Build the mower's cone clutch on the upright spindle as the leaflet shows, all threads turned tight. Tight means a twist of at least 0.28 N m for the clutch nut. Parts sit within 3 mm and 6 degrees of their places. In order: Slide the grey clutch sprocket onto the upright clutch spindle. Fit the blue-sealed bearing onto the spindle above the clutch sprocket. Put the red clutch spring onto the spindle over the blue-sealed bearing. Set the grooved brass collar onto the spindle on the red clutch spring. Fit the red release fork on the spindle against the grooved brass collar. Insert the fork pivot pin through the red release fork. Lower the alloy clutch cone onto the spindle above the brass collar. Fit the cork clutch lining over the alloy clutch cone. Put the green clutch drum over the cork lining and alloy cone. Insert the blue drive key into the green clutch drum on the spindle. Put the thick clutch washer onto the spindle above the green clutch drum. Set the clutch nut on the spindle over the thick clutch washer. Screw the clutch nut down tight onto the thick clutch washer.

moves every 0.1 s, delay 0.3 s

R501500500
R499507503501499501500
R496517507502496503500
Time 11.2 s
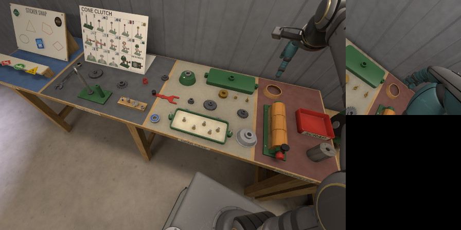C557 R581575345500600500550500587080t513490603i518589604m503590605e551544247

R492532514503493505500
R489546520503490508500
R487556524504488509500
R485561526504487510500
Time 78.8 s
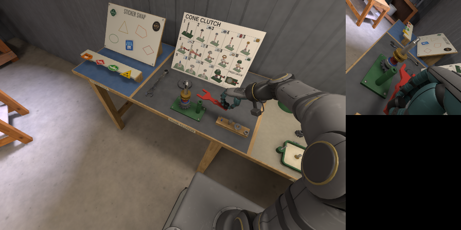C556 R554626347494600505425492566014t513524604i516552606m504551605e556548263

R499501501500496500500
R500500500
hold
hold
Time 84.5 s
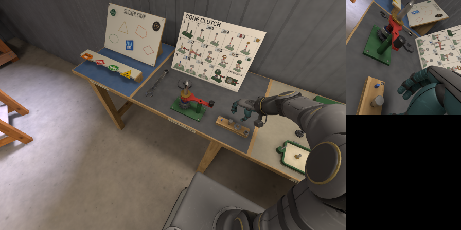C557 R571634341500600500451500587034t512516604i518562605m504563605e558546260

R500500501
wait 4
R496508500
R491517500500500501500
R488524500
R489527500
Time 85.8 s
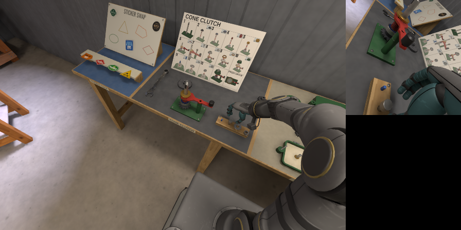C557 R568641341500600500451500587034t512516604i518562605m504563605e558547263

hold
hold
hold
Rt500505500i500496500m500495500
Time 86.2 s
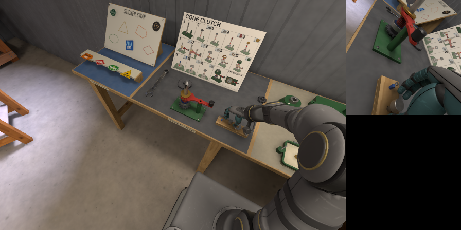C557 R567646341500600500451500587034t512516604i518562605m504563605e559548266

hold
Ri500496500m500495500
Rt500504500i500496500m500495500
Rt500504500i500496500m500495500
Ri500496500m500495500
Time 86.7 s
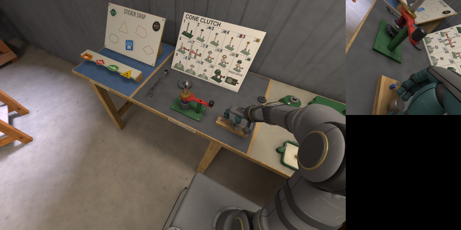C557 R567646341500600500451500587027t512519604i518559605m504559605e559548266

Rt500504500i500496500m500495500
Rt500504500i500496500m500495500
Rt500504500i500496500m500495500
Rt500499500i500495500m500499500
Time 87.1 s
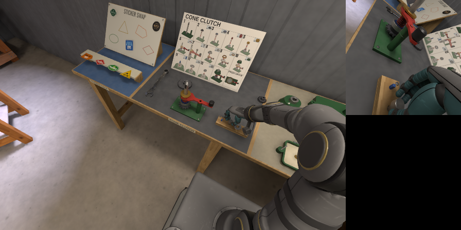C557 R567646341500600500451500587018t512523604i518555605m504553605e559548266

Ri500495500
Rt500502500i500498500m500498499
Rt501510498i499498499m500496499
Rt502516496i499495498m500495498
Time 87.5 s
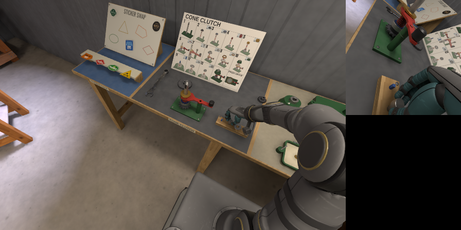C557 R567646341500600500451500587014t513524605i518550605m504550606e559548266

R501496500i499494497m500495498
R501489500t501514496i500492497m500494497
R499480501501502500500t500513496m500493497
R497472503501505500500
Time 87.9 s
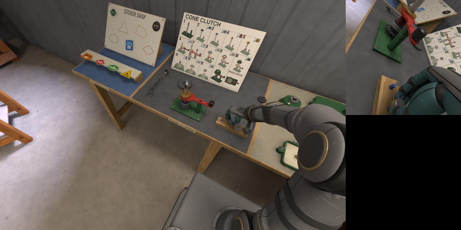C557 R567646341500600500451500587011t513526605i517550605m503550606e559548266

R490463507500511500500
R482454512500517500500
R474448516500521500500
R469445520500524500500
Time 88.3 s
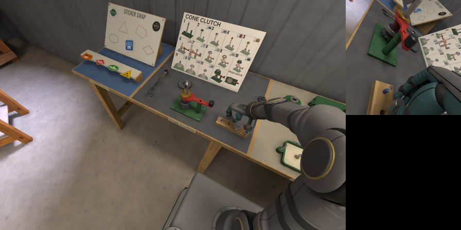C556 R564642342500600501453499588010t513526605i518549605m503550605e556548263

R465448522500525501500t500514496
R461454524501526501500t501515495i499492497m501493497
R458466523501525501500t501517494i499491497m501492497
R456480522501524500500t501518493i499490496
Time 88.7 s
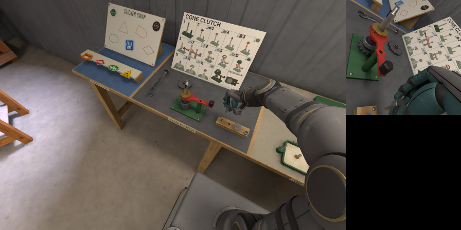C557 R558624347500600500475501597010t513526605i518549605m503550605e553544254

R458496519501523500500
R463511516501523500500t501517494m501491496
R472519512501520501500
R482521508501516501500
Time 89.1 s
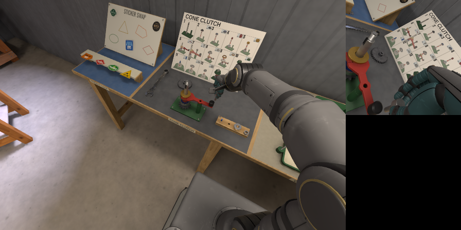C557 R544614354500600499501501600010t513527604i518549605m503550606e550543252

R491516504501511501500
Rt500512497i499494498m500492497
R499504500
R501501500500501500500
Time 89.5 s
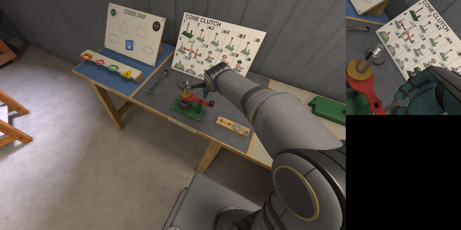C557 R535619358500600500522500597010t513527604i518549605m504550606e546545258

Rt501513496
hold
hold
hold
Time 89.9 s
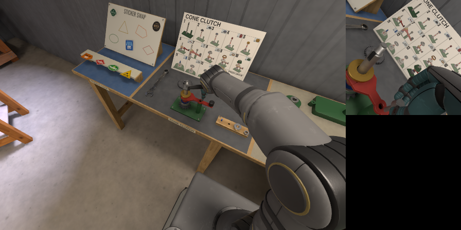C557 R534621358500600501526500597010t512526605i518549605m503550606e544546260

hold
R502500499
hold
hold
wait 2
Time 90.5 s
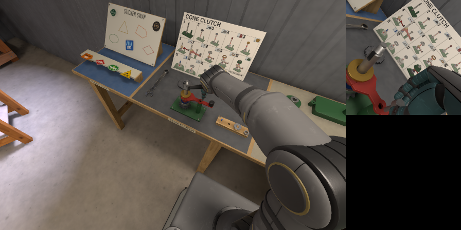C557 R534621358500600500526500597010t513526605i518549605m503550606e544546260

R497502503499500498500
R493505506498501495500
R493507506
R495508505499501496500
R498507503500500498500
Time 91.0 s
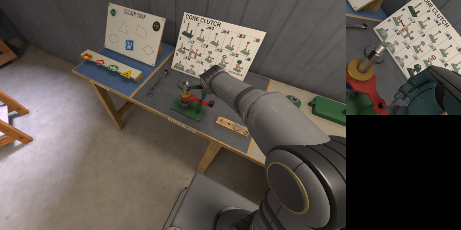C557 R534621358501600500526500596010t513526605i518549605m503550606e544546260

R500506501
R501506500
R501505500
R501504500
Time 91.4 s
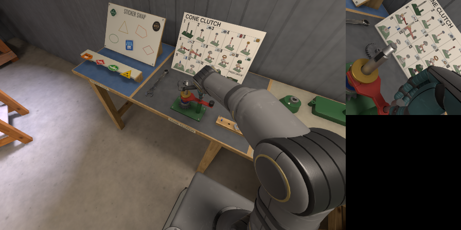C557 R532624360505600499527500596010t513526605i518549605m503550606e542547263

hold
hold
hold
R501504500
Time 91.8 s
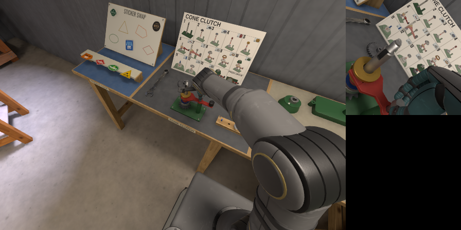C557 R532626360505600499527500596010t513526605i518549605m503550606e541548264

R501508500
R501511500
R501510500t499513496i499494498m500492496
R501507500
hold
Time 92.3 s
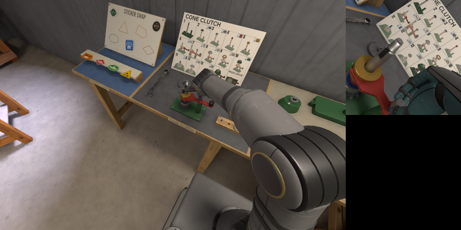C557 R532627360505600499527500596010t513526605i518549605m503550606e541548264

hold
hold
hold
Rt500506498i500497499m501496498
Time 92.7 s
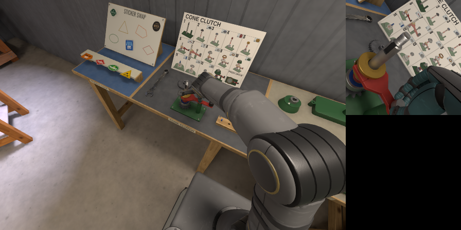C557 R532630360505600499527500596010t512526605i517549605m503549606e541548265

Rt501500500i500499500m500499500
Rt500499500i500501500m500501500
Rt500499500i500502500m500502500
Rt500498500i500503500m500503500
Rt500498500i500503500m500503500
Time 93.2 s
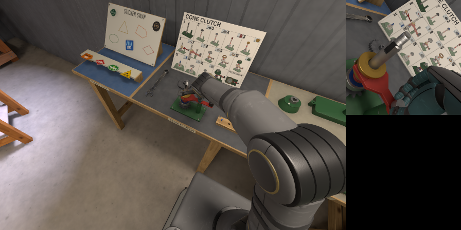C557 R532630360505600499527500596011t512525605i517549605m503550606e541548265

Rt500493499i500509500m500510499
hold
Rt500496500i500507500m501506499
hold
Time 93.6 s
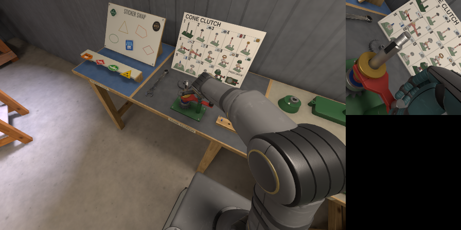C557 R532630360505600499527500596016t512523605i517552605m503553606e541548265

hold
hold
hold
hold
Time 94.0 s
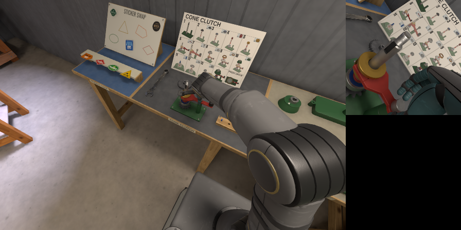C557 R532630360505600499527500596030t512518605i517561605m503561605e541548265

R501497500
R501492500
R501489499
hold
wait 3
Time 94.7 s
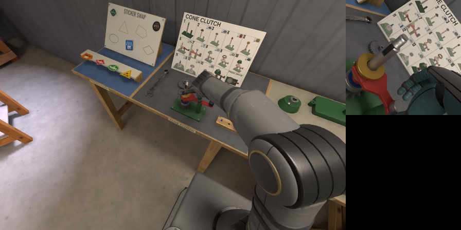C557 R532628360505600499527500596030t512518605i517561605m504561605e541548265

hold
Rt501497500i500504501m500497498
Rt500489501i498514502m500486489
Rt500479500i496523500m501479476
Rt500475499i496523498m502480463
Rt501481498i497516497m502488471
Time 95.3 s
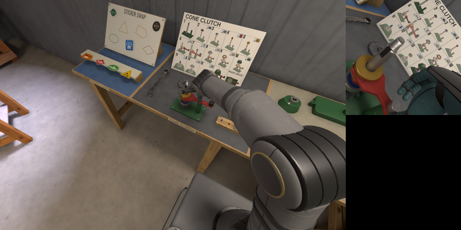C557 R532627360505600499527500596030t512518605i517561605m504560605e541548264

Rm501498483
Rt500496499m500498494
Rm500500496
hold
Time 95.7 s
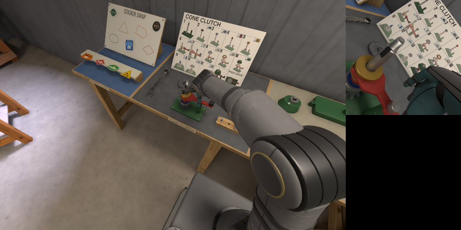C557 R532627360505600499527500596055t513494604i514586605m505537570e541548264

R502498500500501501500t500502501i500497501
R508492498500504501500t500508501i500492501
R517485496501507502500t500512501i500488501
R533481491501511503500t500512501i500489500
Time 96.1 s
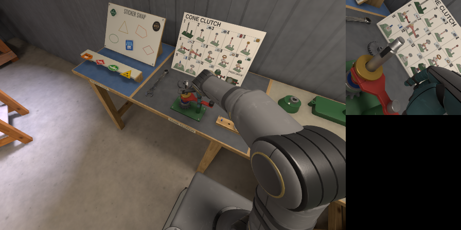C557 R532627360505600499527500596059t513490603i513587604m505536563e541548264

R548481486501513504500
R560485481501513504500t500506499i500495499
R567489479501513503500t500503498
R570493478501513503500t500500499i499500500
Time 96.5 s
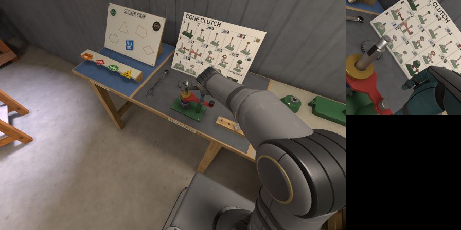C557 R537624359503600499533500594044t513499605i513575607m505537563e543547262

R571496478501512502500t500502500i500493500m500500499
R571498477501512502500t500501500i500499500m500500499
R570500476501512502500t500503500i500498500
R569502474501512502500t500511499i500492499m500500498
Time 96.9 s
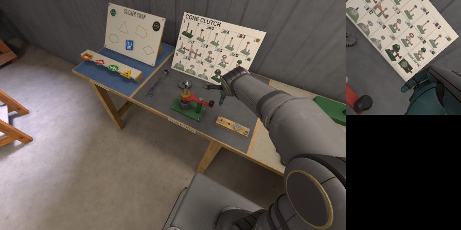C557 R556620352499600500547500589035t513506605i513571606m505537563e548544255

R569503473502512502500t499500500i500501500m500500501
R569504472502512502500t499500500m500500501
R568505471502512502500t500497500
R567507469502512502500
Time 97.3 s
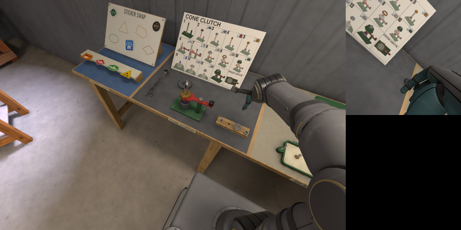C557 R579619345497600502558500581030t513509605i513567606m505537561e552543250

R566509467503512503500
R564510464503512503500
R563511461503513503500
R561511459504513503500
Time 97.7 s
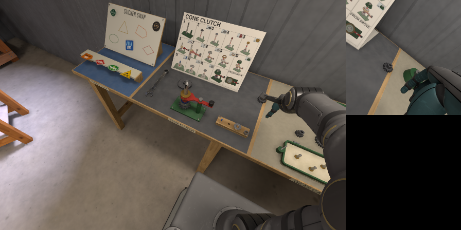C557 R601621336494600505568500573031t512509604i513569606m505537562e555543248

R559512457504513503500
R558511454505513503500
R556510452505514502500
R555508450505514502500
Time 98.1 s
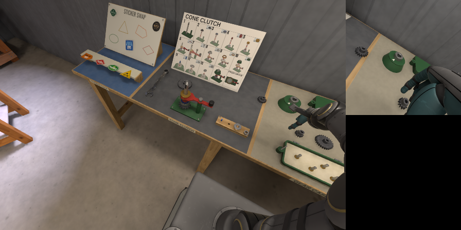C557 R621625324491599510578501563031t513509604i513569606m505537562e558543250

R554507450505513502500e519506508
R554507450505513502500
R553506450505513502500
R554506450505513502500
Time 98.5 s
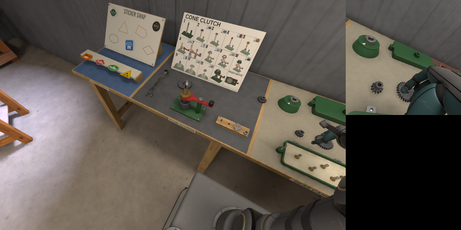C557 R639628309490598517587500550031t513509604i513569606m505537562e563544252

R554507450505513502500
R554508451506514502500
R554509451506514501500
R554510452506515501500
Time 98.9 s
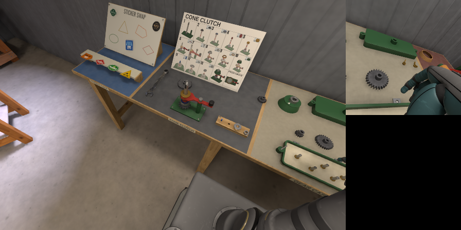C557 R656630292490597524593500537031t513509604i513569606m505537562e571547255

R554511453506515501500
R552512456507515501500
R548513460507515500500
R537512470507513500500
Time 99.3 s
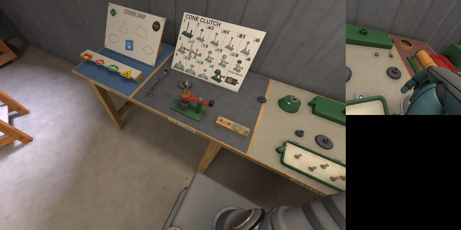C557 R672632279492595530597501524031t513509604i513569606m505537562e583553256

R525510481505511500500
R513506491
R506503496
R502501499501501499500
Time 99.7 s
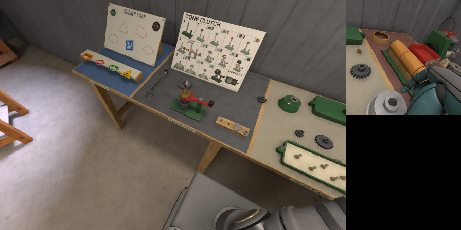C557 R690637264497592539600501506031t513509604i513569606m505537562e595562254

hold
hold
hold
hold
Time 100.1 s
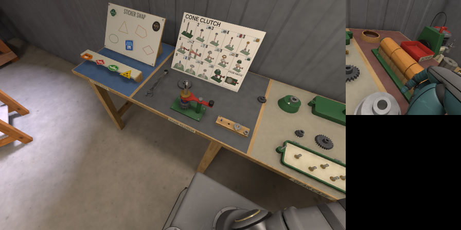C557 R693638261499591542600501500031t513509604i513569606m505537562e598564253

hold
R500499501
R499499502
hold
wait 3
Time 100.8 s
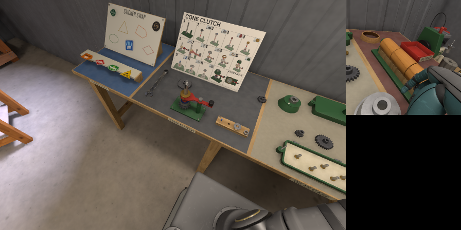C557 R693638261500591542600500500031t513509604i513569606m505537562e597564253

R502508504
R505516507
R506522510
R505523511500501500500
R503521511
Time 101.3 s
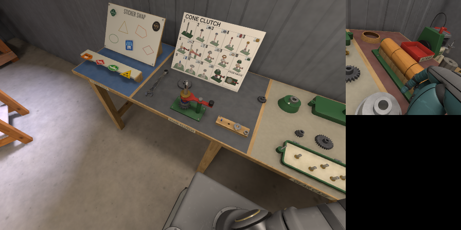C557 R693638262500591542600500500031t513509604i513569606m505537562e597564253

R501517510e505508507
R500511507
hold
hold
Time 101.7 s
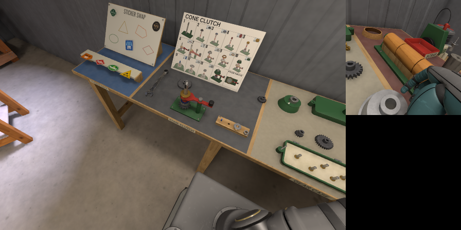C557 R695646265500591542600500500031t513509604i513569606m505537562e600568254

hold
hold
Rt500506500i500496500
hold
Ri500495500
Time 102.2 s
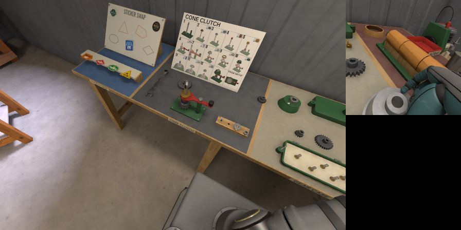C557 R695649267500591542600500500031t513509604i513569606m505537562e601569255

Rt500505500i500495500
Ri500494500
Rt500504500i500494500
Rt500504500i500494500
Ri500496500
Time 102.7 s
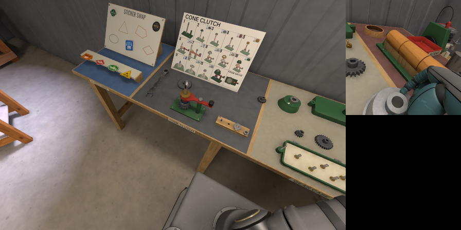C557 R695649267500591542600500500023t513514604i513565606m505537562e601569255

Ri500495499
Rt500509498i501489497m500500498
Rt501516496i502482495m500500497
Rt501517496i502482495
Rt500511498i501488497m500500497
R500498500t500506499i501492498m500500497
R500492500
R500482500500499500500m500500497
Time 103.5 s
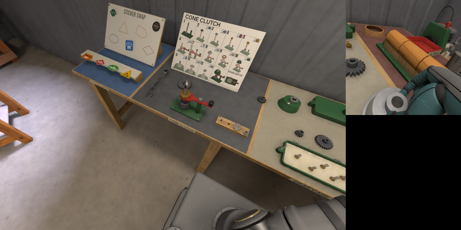C557 R695649267500591542600500500017t513519604i513559605m505537560e601569255

R500469503500497500500t500508498
R499456507500495500500t501510498i501490498m500500497
R494451514500492500500t501512497i501488497
R488452523500490500500t502514497i502486497m500500498
